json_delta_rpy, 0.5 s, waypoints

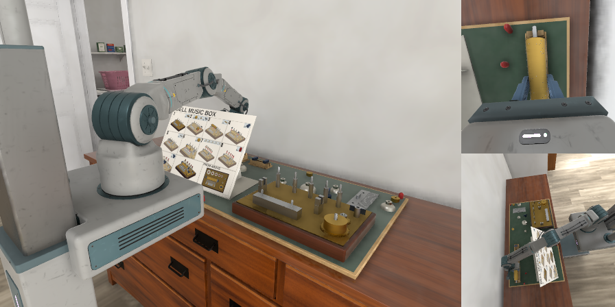R 738 286 62, 0 28 -96, 100 -1 0, 37. Base. Camera -273 -589 462, 72 62 -31, 65 -76 0

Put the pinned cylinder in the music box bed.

{"arm": {"position": {"x": 3.2, "y": -54.0, "z": 52.5}, "rotation": {"roll": 0.0, "pitch": 0.0, "yaw": 0.1}, "grip": 0.25}}
